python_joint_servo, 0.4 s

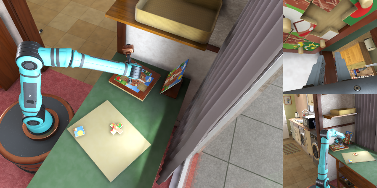R joints -17 12 103 49 81 -115, 638 352 79, -35 67 -65, -89 -46 0, 22. Camera 783 -594 1239, 0 54 -84, 99 13 8
arm.servo_j([-0.299, 0.202, 1.793, 0.852, 1.422, -2.009])
arm.gripper.move(0.022)

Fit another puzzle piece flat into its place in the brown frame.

arm.servo_j([-0.156, 0.000, 2.018, 0.916, 1.272, -1.910])
